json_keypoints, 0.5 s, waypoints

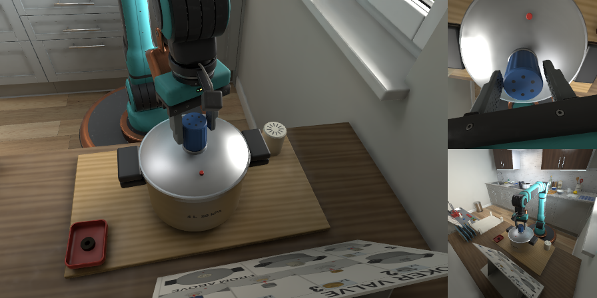R 689 -93 213, 1 0 -100, 7 -100 0, 57. Camera 1046 -266 614, -55 37 -75, 50 86 6
{"arm": {"points": [688.2, -93.2, 333.2, 686.1, -54.4, 213.4, 691.7, -130.8, 213.0]}}

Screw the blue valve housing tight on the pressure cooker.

{"arm": {"points": [688.9, -93.2, 331.7, 665.1, -63.7, 211.6, 713.6, -122.9, 211.8]}}
